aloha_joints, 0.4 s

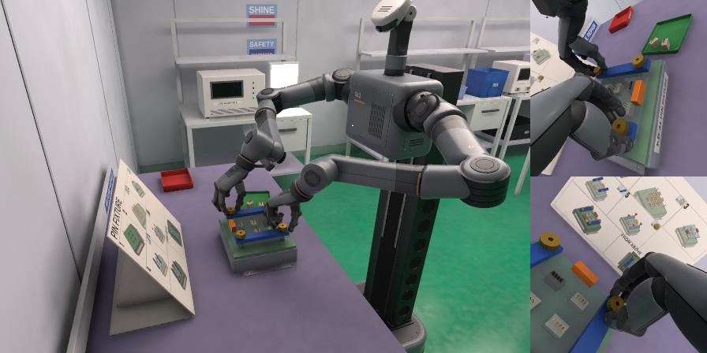R joints 70 37 -81 97 39 -68 80, 619 22 960, 0 -1 -100, 99 11 0, 23, tips 17 24 123, 25 63 126, 6 64 125, -13 40 67. L joints 31 75 -45 127 69 -48 4, 502 164 959, 0 0 -100, -61 80 0, 32, tips 17 -23 124, 26 -71 125, 6 -71 124, -13 -40 67. Torso joints 709. Camera 862 952 1521, -32 -84 -43, -93 36 0
[0.536, 1.306, -0.791, 2.219, 1.212, -0.834, 0.069, 0.33, 0.017, -0.023, 0.124, 0.026, -0.071, 0.125, 0.006, -0.071, 0.124, -0.013, -0.040, 0.067, 1.223, 0.643, -1.413, 1.700, 0.676, -1.187, 1.396, 0.24, 0.017, 0.024, 0.123, 0.025, 0.063, 0.126, 0.006, 0.064, 0.125, -0.013, 0.040, 0.067, 0.709]

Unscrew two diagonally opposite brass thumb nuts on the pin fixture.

[0.608, 1.294, -0.793, 2.140, 1.498, -0.879, -0.320, 0.21, 0.017, -0.029, 0.124, 0.025, -0.064, 0.125, 0.006, -0.066, 0.124, -0.013, -0.040, 0.067, 1.262, 0.745, -1.445, 1.707, 0.899, -0.846, 0.869, 0.04, 0.018, 0.038, 0.120, 0.024, 0.052, 0.122, 0.006, 0.057, 0.122, -0.013, 0.040, 0.064, 0.709]
